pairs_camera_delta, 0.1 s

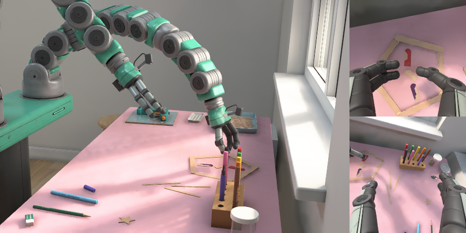R -45 -18 1204, 65 76 -6, -11 2 -99, 126, tips 0 -75 146, 12 74 147, -12 74 147. L 177 112 1449, 33 94 6, -44 21 -88, 30, tips 0 24 130, 12 -23 131, -12 -23 131. Camera 545, 3 -96 -27

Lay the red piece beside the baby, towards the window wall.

R: position x=+0 y=+0 z=+1 rotation rx=+0.0 ry=+0.0 rz=-0.1 grip=-1 thumb thumb_x=+0 thumb_y=+1 thumb_z=+0 index index_x=+0 index_y=+1 index_z=+0 middle middle_x=+0 middle_y=+0 middle_z=+0 | L: position x=-14 y=-24 z=+3 rotation rx=-3.3 ry=+1.0 rz=-4.1 grip=+25 thumb thumb_x=+0 thumb_y=+14 thumb_z=+7 index index_x=+0 index_y=-15 index_z=+9 middle middle_x=+0 middle_y=-15 middle_z=+9
